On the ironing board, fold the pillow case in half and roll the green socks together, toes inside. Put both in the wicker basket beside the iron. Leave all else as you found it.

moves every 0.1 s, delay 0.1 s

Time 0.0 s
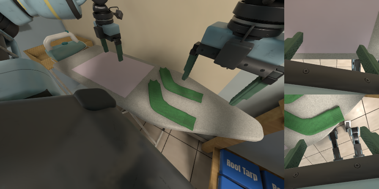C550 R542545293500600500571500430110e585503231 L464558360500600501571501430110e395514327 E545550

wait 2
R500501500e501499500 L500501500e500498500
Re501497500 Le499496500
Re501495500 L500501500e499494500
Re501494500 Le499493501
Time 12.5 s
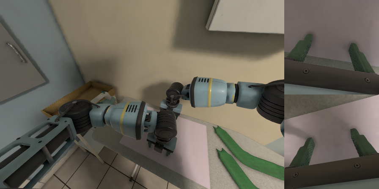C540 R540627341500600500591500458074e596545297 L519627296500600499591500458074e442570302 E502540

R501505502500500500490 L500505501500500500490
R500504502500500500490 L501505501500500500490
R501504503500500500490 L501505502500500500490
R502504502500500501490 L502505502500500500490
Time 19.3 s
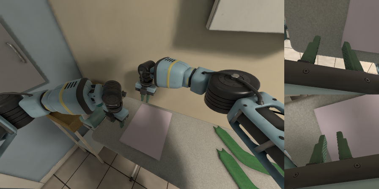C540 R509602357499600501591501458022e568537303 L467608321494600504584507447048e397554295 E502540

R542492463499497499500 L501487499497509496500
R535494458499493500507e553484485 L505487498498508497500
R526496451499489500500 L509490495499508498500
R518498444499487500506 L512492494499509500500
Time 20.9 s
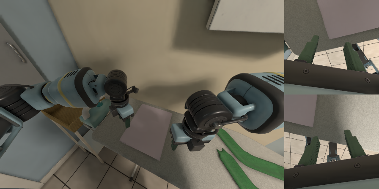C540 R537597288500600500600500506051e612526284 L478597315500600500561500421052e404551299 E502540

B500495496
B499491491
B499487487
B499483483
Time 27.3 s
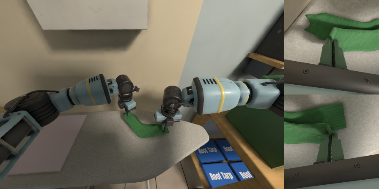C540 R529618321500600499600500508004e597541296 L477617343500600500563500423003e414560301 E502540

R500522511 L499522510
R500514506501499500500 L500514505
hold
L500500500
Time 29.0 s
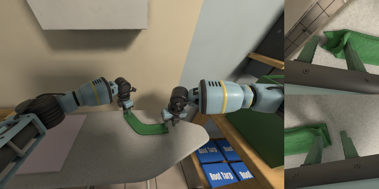C540 R541619327500600501600500509042e606540291 L473626352504600496563495423053e416564301 E502540

R517474502499500499508 L504503494496500498472
R517473502 L506503492496500498500
R516474501 L507503492495500496490
R510484501 L507503492492500493490
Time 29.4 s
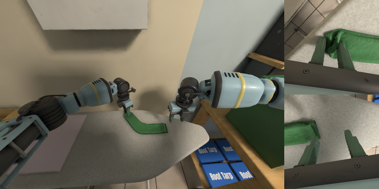C540 R549606327500600500600500509052e612535287 L475626350510599489563485424016e417566301 E502540

R503495501 L507503492490500492492
L506503492492500494493
L505502493495501496500
L504502494497501498500
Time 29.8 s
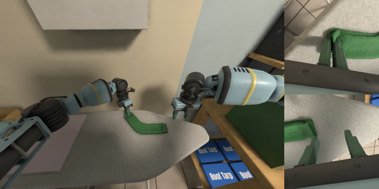C540 R549605327500600500600500509052e612534286 L476626348518596479561472426006e418567301 E502540

L503501496
hold
hold
hold
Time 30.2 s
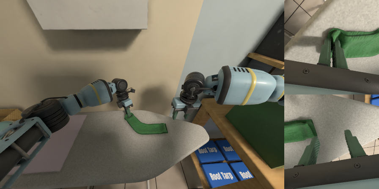C540 R549605328500600500600500509052e612534286 L477626347519596477560471426006e418568301 E502540

hold
hold
L502491498510500509500
L505480495521500517500e492476503
R501499499 L509475490527500521500
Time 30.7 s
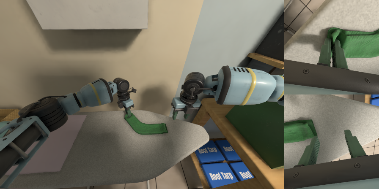C540 R549605328500600500600500509052e612534286 L478622346506600492563490423006e416563301 E502540

L512480485527500522500
L516489480527500523500
L519495478528500523500
L519501477528500521500e548494506
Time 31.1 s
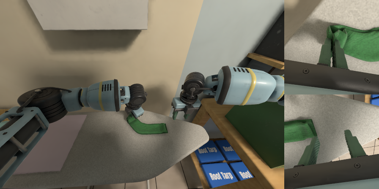C540 R550605328500600500600500509052e612534286 L485617338472590533557543430006e426556305 E502540

L517506479526500520500e556489504
L513510485522500517500e556486500
L508511491517500513506e548490496
L503506496509499507500e527494496
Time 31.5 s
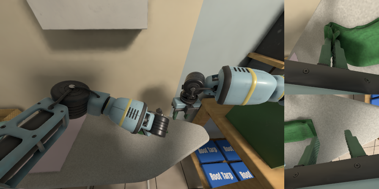C540 R549605328500600500600500509052e612534286 L490620331452564560541577450005e448551305 E502540

L500501498502499502517
L499498500
L501497499
L506492493e507489499
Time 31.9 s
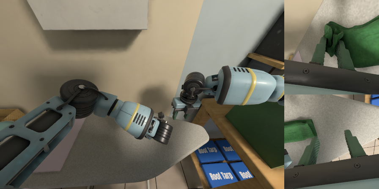C540 R550605328500600500600500509052e612534286 L491620331450562561540578452022e451550305 E502540

L511486487e515480498
L512484485e517478496
L511484485497500498511e511478496
L508478491484500488500e478475502
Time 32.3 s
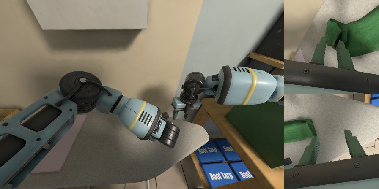C540 R550605328500600500600500509052e612534286 L495613325451564560541577451025e457541303 E502540

L500475495472500478515e442481508
L474480498476496479500e425490506
R495501501500502500500 L450490497485493485506e421496499
R475501505501511500500e480496513 L440493496489491488500e420498490
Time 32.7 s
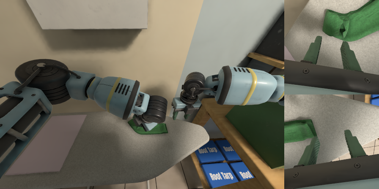C540 R549605327500600500600500508052e612534286 L486605322471590533561544434046e428535304 E502540

R453503508500520500500e462496524 L438495496490491489507e421501482
R442504509500525500500e452499527 L438496497491491489500e425503475
R441506509500526500500e450503524 L438496497490491490507e429504468
R442504510500525500500e448503520 L439493496490491490500e434505461
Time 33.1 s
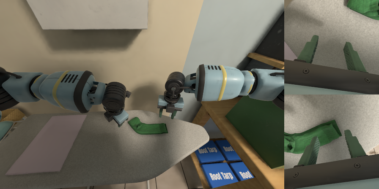C540 R526607331500600500596500473052e593534297 L459603320484597517575523439060e395536293 E502540

R443504509500525501500e446504516 L440493496491491490506e439506457
R443505509500525501500 L440494496491491490500e448507454
R442505510500525500500 L444494496491491490500e458507456
R442504510500526500500 L465496498494494494500
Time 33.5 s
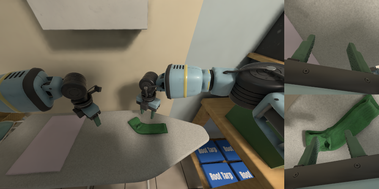C540 R501609336500600499579499439052e567536303 L433600318499600502585502448066e371539273 E502540

R447504509501524500500
R468502506501514501500
L502500500
R501500501
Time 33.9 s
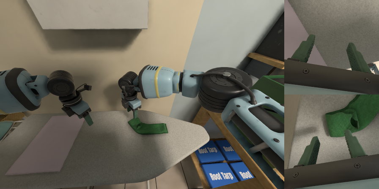C540 R485609338500600500564500423052e552539302 L430599318500600500586500449066e370539271 E502540

R501500500500500500500
hold
hold
R502514502496503496491
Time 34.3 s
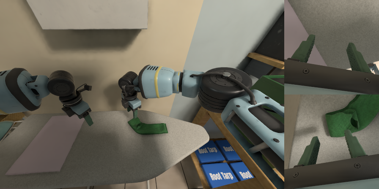C540 R486609338500600500563500423052e552539302 L431599318500600500586500449066e370539271 E502540

R502528504492505494500
R500533503494504496500
R500528502
R501524501
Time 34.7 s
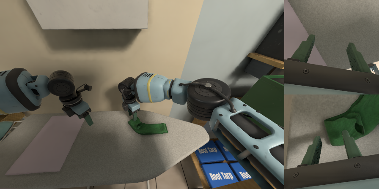C540 R486622339506599492559490420043e545548301 L431599318500600500586500449066e370539271 E502540

R500520499500500500488
R501512498
R503506496500499499487
R504506495498499498500
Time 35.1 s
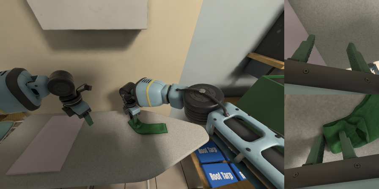C540 R487626338507599491559489420020e544551302 L430599318500600500586500449066e370539272 E502540

R503506496496500497490
R503506495493500495500
R503506495492500495494
R504506494494500496494
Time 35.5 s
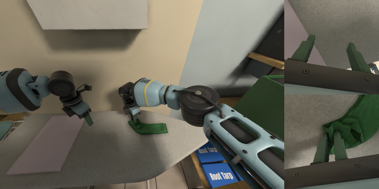C540 R488626336513598482558478421006e539553300 L431599318500600500586500449066e370539271 E502540

R504505494
R503504496
hold
R502504498500500500490
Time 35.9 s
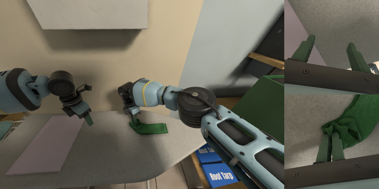C540 R489626335514597480557476422005e539553300 L431599318500600500586500449066e370539271 E502540

hold
hold
hold
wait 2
R502498498505497504500
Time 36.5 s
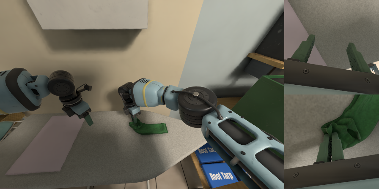C540 R489626335514597481557476422004e540553300 L431599318500600500586500449066e370539271 E502540

R503491497511494509500
R504486497513493511500
R503484497514493512500e540475504
R504485496516492515500
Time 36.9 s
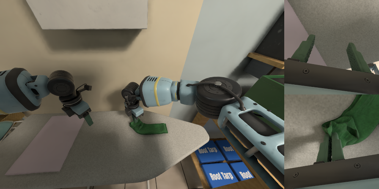C540 R490620334497600504568505427003e556543303 L431599318500600500586500449066e370539271 E502540

R507487494517491517500
R509489493517490519500 L500501500
R510493491518489521500
R511497489518489523500e556504487
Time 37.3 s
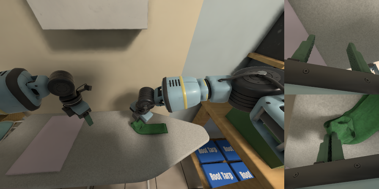C540 R494616331470592525571539441003e580538301 L430599318500600500586500449066e370539271 E502540

R510503487517488525500e559526483
R510508488517488526500e560550476
R512513489516489525500e556562469
R513509489514490523500e548558462
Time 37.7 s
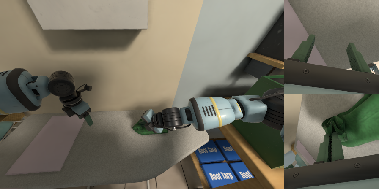C540 R499619326434566536557575467003e605556292 L430599318500600500586500449066e370539271 E502540

R513508489511492519510e536551462
R508502494507496511508e520530475
R503500498502498503509e507512490
R500497501
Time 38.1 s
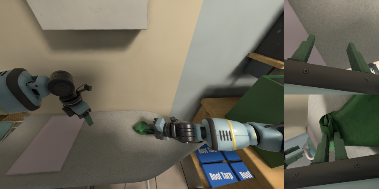C540 R502620323421550536545587480011e615570281 L430599318500600500586500449066e370539271 E502540

R502498500
R509494496e510500491
R517489492e517498485
R520488490
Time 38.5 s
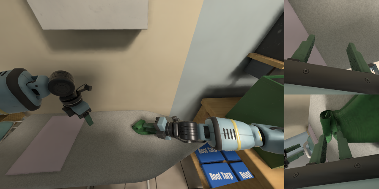C540 R506617321421550536545587479022e620569277 L430599318500600500586500449066e370539271 E502540

R517487492499501498511
R509485497494501488500e501472507
R502482500489500478500e485463524
R498480500487499473500e475458532
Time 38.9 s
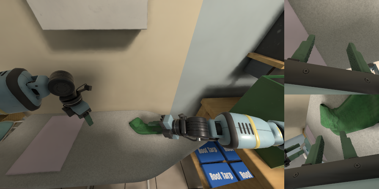C540 R511610320431565532559576472033e620558280 L430599318500600500586500449066e370539271 E502540

R494486502485501472509e461458537
R483492510483507470500e439468544
R475497515482511470510e423485543
R473498515483511472500e421491534
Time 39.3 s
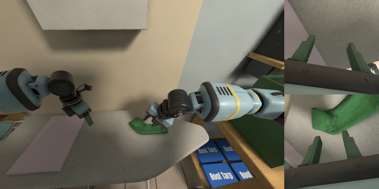C540 R505606323469594516580535452052e596545297 L430599318500600500586500449066e370539271 E502540

R475497513484511474500
R480496510487509478500
R489497505493505488500
hold
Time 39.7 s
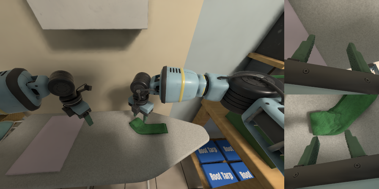C540 R496604327500600500579500439052e569541303 L431599318500600500586500449066e370539271 E502540

hold
hold
R490512511497509497497
R481523521495518495496
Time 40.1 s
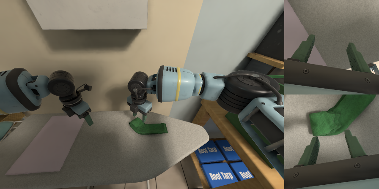C540 R494608330503600496573496431052e565543304 L430599318500600500586500449066e370539271 E502540

R481528520495517495500
R487529516497512497500
R493529509499507498500
R496528505
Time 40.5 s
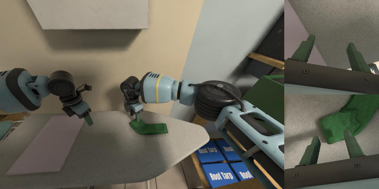C540 R489619336507599491561489421048e551551302 L430599318500600500586500449066e370539271 E502540

R498525503
R500521500500500500487
R501512498499500500500
R503504496497500498485
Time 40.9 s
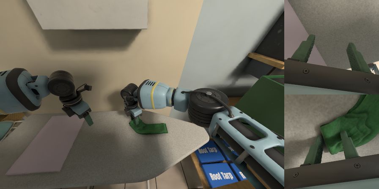C540 R489626336507599491560488421035e549555302 L430599318500600500586500449066e370539271 E502540

R504505494495500497500
R504505495494500496490
R504505494491499493490
R504505495489500491493
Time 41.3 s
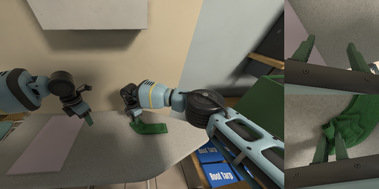C540 R491626334515597481559476423012e544557301 L430599318500600500586500449066e370539271 E502540

R504504494491500493494
R503504494
R503503496
hold
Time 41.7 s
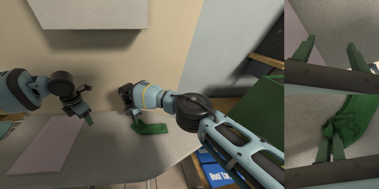C540 R492626332520594473557466425007e539558299 L430599318500600500586500449066e370539271 E502540

hold
R501502499
R502502499499500499500
hold
R501503499
